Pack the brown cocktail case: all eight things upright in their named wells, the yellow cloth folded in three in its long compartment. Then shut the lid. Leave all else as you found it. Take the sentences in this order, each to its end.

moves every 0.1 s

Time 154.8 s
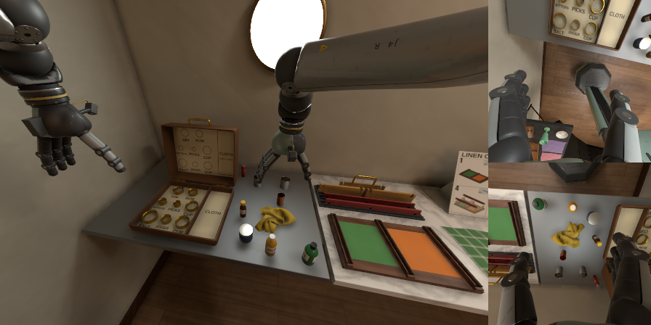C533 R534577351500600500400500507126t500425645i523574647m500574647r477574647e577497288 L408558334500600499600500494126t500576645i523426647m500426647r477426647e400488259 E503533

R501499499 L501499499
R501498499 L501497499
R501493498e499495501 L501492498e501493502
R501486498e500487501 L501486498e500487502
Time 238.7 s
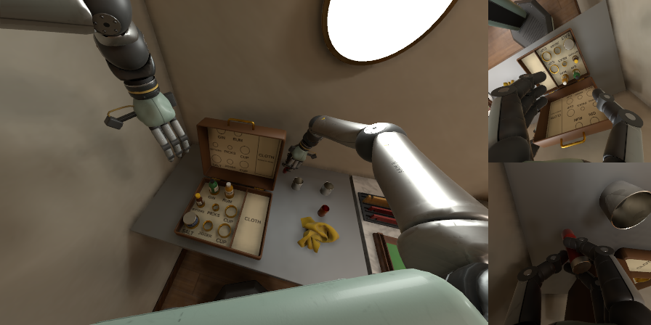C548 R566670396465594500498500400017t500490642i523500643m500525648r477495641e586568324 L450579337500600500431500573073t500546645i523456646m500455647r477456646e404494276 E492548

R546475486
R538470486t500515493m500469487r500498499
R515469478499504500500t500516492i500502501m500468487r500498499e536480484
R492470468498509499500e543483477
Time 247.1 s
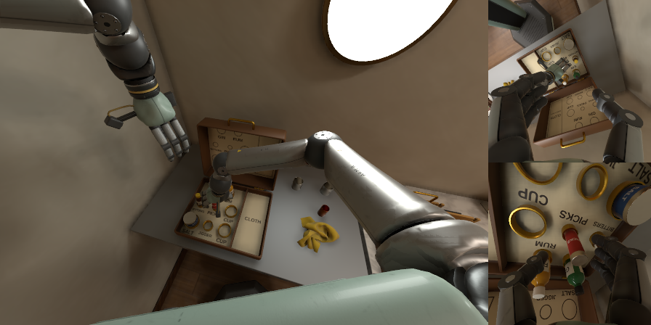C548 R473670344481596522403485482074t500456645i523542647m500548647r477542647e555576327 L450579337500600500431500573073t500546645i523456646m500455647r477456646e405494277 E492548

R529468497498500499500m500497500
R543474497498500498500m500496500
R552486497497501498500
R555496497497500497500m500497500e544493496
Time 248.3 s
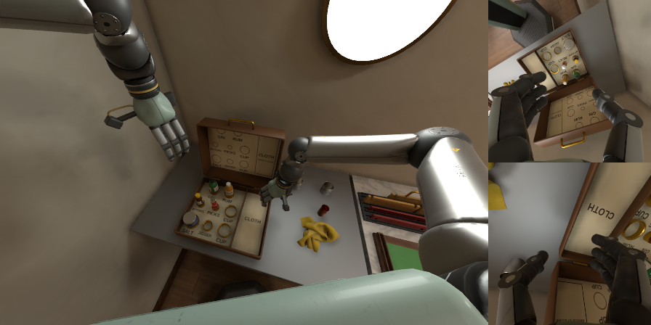C548 R539661340491599511402493483069t500456645i523542647m500543647r477542647e608564315 L450579337500600500431500573073t500546645i523456646m500455647r477456646e404494277 E492548

R553499497497500498500
R554500496497501497500
R554499497497500497500
R554499497497500497500
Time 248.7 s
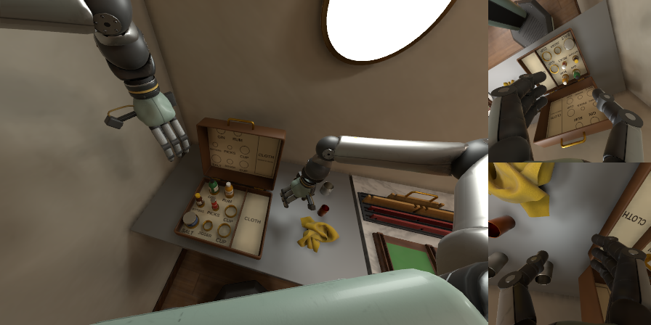C548 R562661339494600506401495484069t500456645i523542647m500543647r477542647e623562303 L450579337500600500431500573073t500546645i523456646m500455647r477456646e404494277 E492548

R555499497497500497500
R554499497498500497500e520494475
R554499497498500497500e518492476
R551502497497500497500
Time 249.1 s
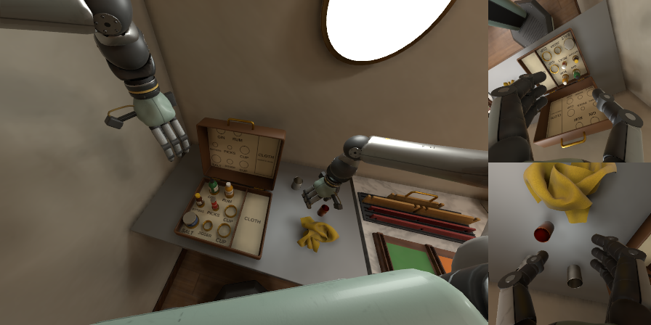C548 R585661338498600502401498484069t500456645i523542647m500543647r477542647e633559290 L450579337500600500431500573073t500546645i523456646m500455647r477456646e404494277 E492548

R545506497497500497500
R533511497
R519514498
R508511498
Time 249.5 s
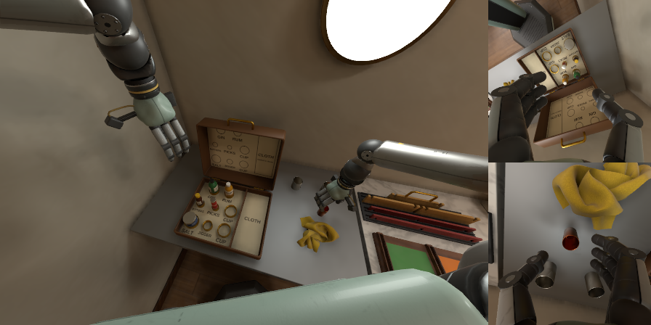C548 R598667337499600500401499484069t500456645i523542647m500543647r477542647e636560285 L450579337500600500431500573073t500546645i523456646m500455647r477456646e404494277 E492548

R501504499500500499500
hold
hold
hold
hold
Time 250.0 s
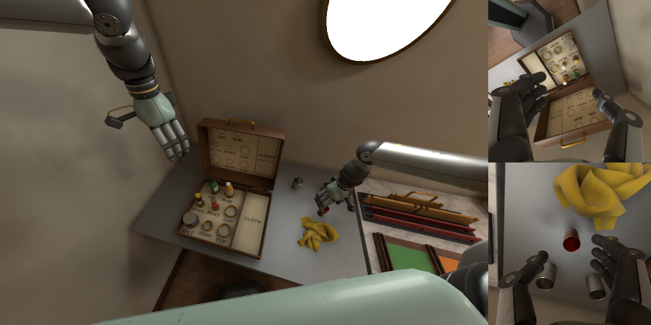C548 R598667337500600500401500484069t500456645i523542647m500543647r477542647e636560285 L450579337500600500431500573073t500546645i523456646m500455647r477456646e404494277 E492548

hold
R498499499
hold
hold
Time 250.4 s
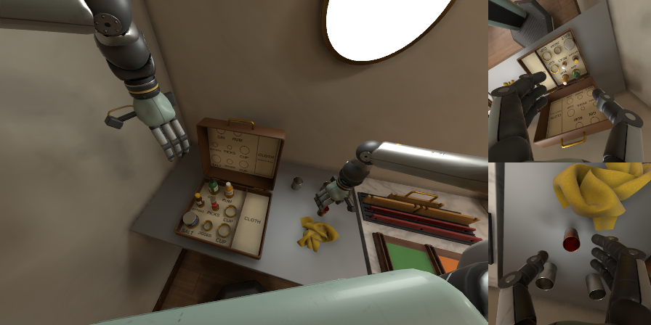C548 R598667337500600500401500484069t500456645i523542647m500543647r477542647e636560285 L450579337500600500431500573073t500546645i523456646m500455647r477456646e404494277 E492548

hold
R498507498t500503500i500497500m500497500r500497500
R497516497t500504500i500495500m500495500r500495500
R498522497t500504500
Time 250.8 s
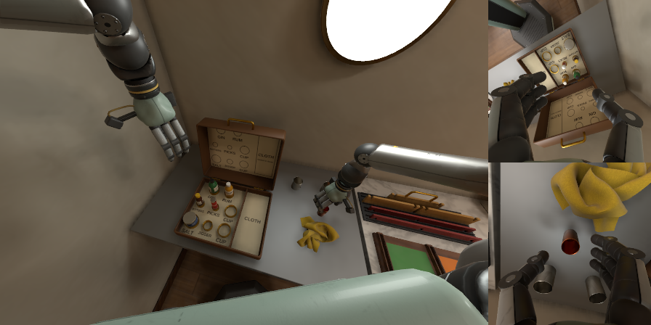C548 R597671337500600500401500484066t500457645i523540647m500541647r477540647e635561286 L450579337500600500431500573073t500546645i523456646m500455647r477456646e404494277 E492548

R498523498t500505500i500495500m500495500r500495500
R498519498t500505500i500495500m500495500r500495500
R499513499t500505500i500495500m500495500r500495500
R500506499t500505500i500495500m500495500r500495500
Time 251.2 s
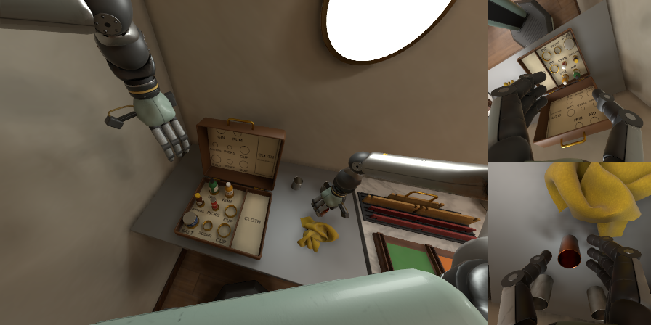C548 R597679336500600499401500484055t500462645i523535647m500535647r477534647e633565289 L450579337500600500431500573073t500546645i523456646m500455647r477456646e404494277 E492548

Rt500505500i500495500m500494500r500495500
Rt500505500i500494500m500494500r500495500
Rt500506500i500494500m500494500r500495500
Rt500506500i500494500m500494500r500494500
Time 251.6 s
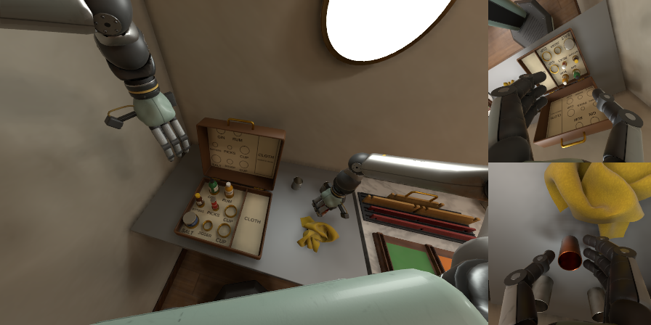C548 R597680337500600500401500484043t500468645i523528647m500529647r477529647e633565289 L450579337500600500431500573073t500546645i523456646m500455647r477456646e404494277 E492548

Rt500506500i500494500m500494500r500494500
Rt500506500i500494500m500494500r500494500
Rt500506500i500494500m500494500r500494500
Rt500506500i500494500m500494500r500494500
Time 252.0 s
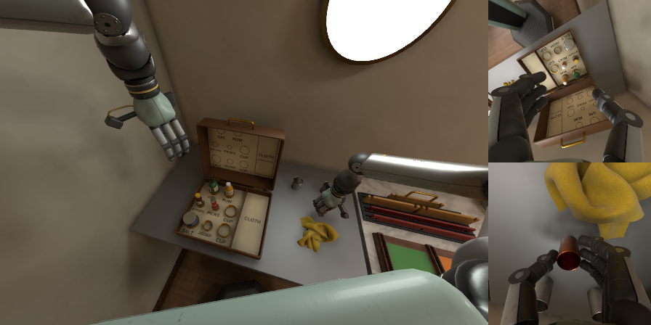C548 R597680337500600500401500484031t500474646i523521647m500523647r477522647e633565289 L450579337500600500431500573073t500546645i523456646m500455647r477456646e404494277 E492548

Rt500501499i500494499m500499499r500494499
Ri500494500m500499499r500494500
Ri500494500r500495500
Ri500495500r500495500
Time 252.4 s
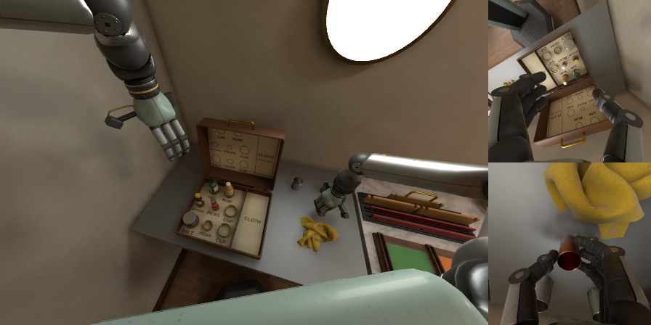C548 R597680337500600500401500484032t500474645i523515647m500523647r477515647e633565289 L450579337500600500431500573073t500546645i523456646m500455647r477456646e404494277 E492548

Ri500494500r500495500
Ri500494500r500495500
Ri500495500r500495500
Ri500494500r500495500
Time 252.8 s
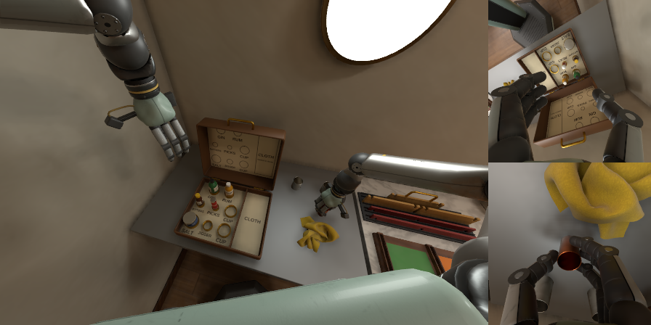C548 R597680336500600500401500484032t500474645i523508647m500523647r477509647e633565289 L450579337500600500431500573073t500546645i523456646m500455647r477456646e404494277 E492548

Rr500495500
Rt500512496i500495497m500493498r500495497
Rt500524491i500489494m500486496r500490494
Rt500532485i500485491m500482493r500486491
